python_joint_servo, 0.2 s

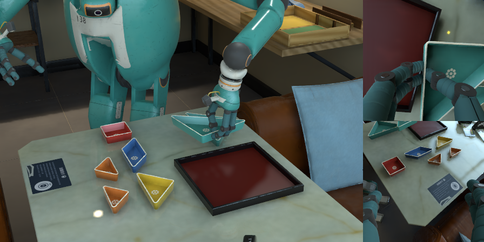R joints 42 37 -23 104 85 -81 35, 438 -52 939, 0 73 -68, 97 16 17, 126, tips 0 -75 146, 12 74 147, -12 74 147. L joints 2 76 -10 96 -93 74 -115, 320 484 789, 2 -23 -97, -51 -84 19, 0, tips 0 8 145, 12 -5 146, -12 -6 146. Torso joints 486. Base. Camera 1499 909 1441, -82 -37 -44, -40 92 -3
right.servo_j([0.739, 0.644, -0.406, 1.810, 1.483, -1.409, 0.608])
right.gripper.move(0.126)
right.move_thumb(0.000, -0.075, 0.146)
right.move_index(0.012, 0.074, 0.147)
right.move_middle(-0.012, 0.074, 0.147)
left.servo_j([0.034, 1.323, -0.172, 1.669, -1.615, 1.293, -2.011])
left.gripper.move(0.000)
left.move_thumb(0.000, 0.008, 0.145)
left.move_index(0.012, -0.005, 0.146)
left.move_middle(-0.012, -0.006, 0.146)
torso.move(0.486)
base.move(0.000, 0.000, 0.000)

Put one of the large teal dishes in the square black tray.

right.servo_j([0.739, 0.643, -0.406, 1.809, 1.483, -1.408, 0.607])
left.servo_j([0.024, 1.323, -0.148, 1.601, -1.600, 1.269, -1.924])
left.move_thumb(0.000, -0.021, 0.125)
left.move_index(0.012, 0.019, 0.132)
left.move_middle(-0.012, 0.018, 0.132)
